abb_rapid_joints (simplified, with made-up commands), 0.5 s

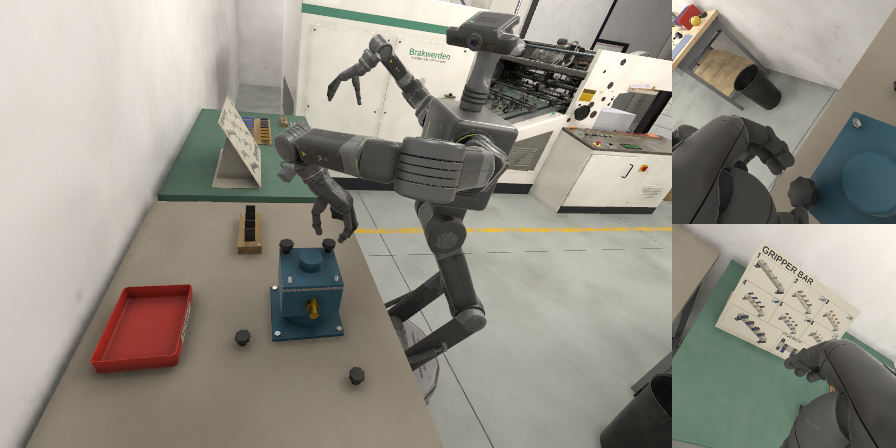R joints 117 91 -79 125 -89 91 -146, 332 -385 365, 0 0 -100, 100 0 0, 96, tips 15 -12 123, 21 106 124, 4 106 125, -13 107 122, -28 104 102. L joints 112 52 -117 100 121 -111 -147, 343 317 208, 0 0 -100, 98 -22 0, 39, tips 15 -20 124, 24 -74 125, 7 -74 125, -10 -40 66, -22 -39 59. Torso joints 386. Base. Camera 373 945 641, -5 -84 -54, -99 -2 13
T_ROB_R: MoveAbsJ [117.3,90.8,-78.6,124.5,-89.0,91.3,-146.3], v10, fine, tool0;
T_ROB_R: g_MoveTo 96.0;
T_ROB_R: Set_thumb [15.0,-12.0,123.1];
T_ROB_R: Set_index [21.1,105.6,124.2];
T_ROB_R: Set_middle [4.0,106.3,125.3];
T_ROB_R: Set_ring [-12.5,106.7,121.6];
T_ROB_R: Set_little [-28.1,104.4,102.2];
T_ROB_L: MoveAbsJ [111.7,52.3,-116.7,100.1,120.9,-110.6,-147.5], v10, fine, tool0;
T_ROB_L: g_MoveTo 39.4;
T_ROB_L: Set_thumb [15.2,-19.5,124.1];
T_ROB_L: Set_index [23.7,-74.1,125.3];
T_ROB_L: Set_middle [6.8,-73.7,125.0];
T_ROB_L: Set_ring [-9.9,-40.2,66.4];
T_ROB_L: Set_little [-21.6,-39.4,59.0];
Set_torso [385.7];
Set_base [0.0,0.0,0.0];

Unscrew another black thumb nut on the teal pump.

T_ROB_L: MoveAbsJ [108.7,52.0,-116.9,100.1,118.9,-108.1,-147.7], v50, fine, tool0;
T_ROB_L: Set_thumb [15.3,-19.3,124.2];
T_ROB_L: Set_index [23.6,-73.7,125.9];
T_ROB_L: Set_middle [6.8,-73.9,125.0];
T_ROB_L: Set_ring [-9.9,-40.3,66.6];
T_ROB_L: Set_little [-21.5,-40.0,58.2];
Set_base [0.0,-0.1,0.0];
